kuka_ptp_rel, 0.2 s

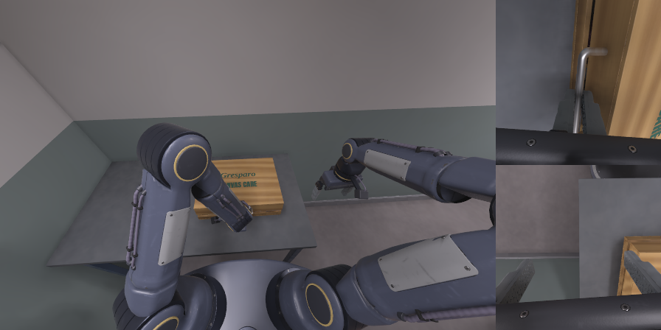R joints -9 4 -22 115 -21 58 -7, 354 -320 251, 1 0 -100, -9 100 0, 109. L joints -43 51 -5 129 -106 29 53, 367 15 85, 44 1 -90, 90 2 44, 9. Torso joints 569. Base. Head -3 49. Camera 50 -5 780, 66 -3 -75, -5 -100 0

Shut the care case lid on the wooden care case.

L: PTP_REL {A1 0.37, A2 0.59, A3 0.20, A4 -0.08, A5 -0.84, A6 0.12, A7 0.73}
L: GRIP(6.0)
